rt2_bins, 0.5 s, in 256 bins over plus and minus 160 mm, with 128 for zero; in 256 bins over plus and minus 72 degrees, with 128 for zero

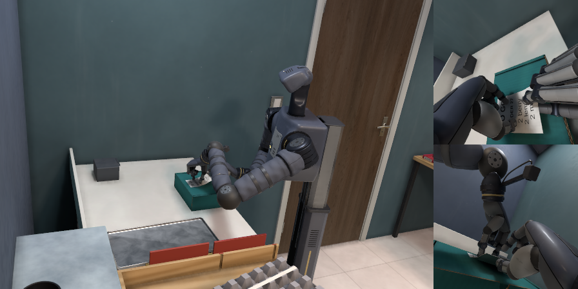R 383 -109 112, 89 17 -42, 43 -8 90, 7, tips 15 31 125, 16 62 126, 6 43 74, -10 40 66, -22 39 59. L 444 -87 97, 1 0 -100, -68 74 -1, 17, tips 15 -24 124, 15 -69 125, 6 -43 74, -10 -40 66, -21 -39 60. Base. Camera 567 1614 932, -11 -93 -36, -99 8 10

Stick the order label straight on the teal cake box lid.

0 119 125 129 128 128 128 238 128 128 128 128 128 128 128 128 128 128 128 128 128 128 128 127 128 119 128 128 128 210 128 128 128 128 128 128 128 128 128 128 128 128 128 128 128 128 128 128
